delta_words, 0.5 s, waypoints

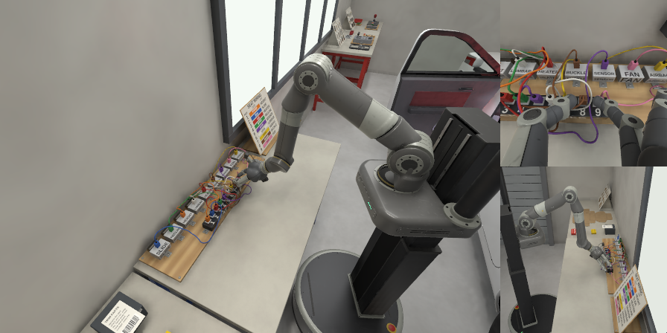R -63 849 906, -70 64 32, 44 3 90, 28, tips 0 -24 177, 30 123 158, 0 27 180, -30 123 158. Base. Camera 951, 0 65 76, 100 1 0

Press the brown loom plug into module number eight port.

R right 57 up 71 near 13 ccw 6 tipleft 2 close 4t500499499i500501499m500496498r500502498 B500500500
